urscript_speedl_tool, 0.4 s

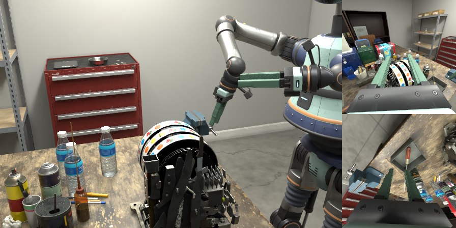R 156 510 1262, -31 95 6, -53 -12 -84, 32. L 181 241 871, -96 8 28, 28 -3 96, 48. Camera 1540, -1 35 94, 100 2 0

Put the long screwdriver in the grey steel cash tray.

halt
